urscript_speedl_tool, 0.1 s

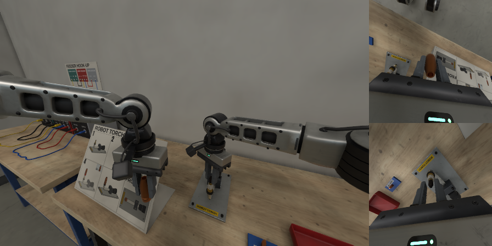R 97 343 366, 0 100 0, -58 0 82, 20. L -99 270 245, -1 100 0, -98 0 21, 25. Base. Camera 478, 0 34 94, 100 0 0

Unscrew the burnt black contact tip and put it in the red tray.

speedl(in_tool([-0.004, -0.002, 0.010, 0.00, 0.00, 2.09]), a=5) # right
rq_move(208) # right
speedl(in_tool([0.000, 0.000, 0.000, 0.00, 0.00, 0.00]), a=5) # left
rq_move(255) # left
set_base([0.000, 0.000, 0.00])
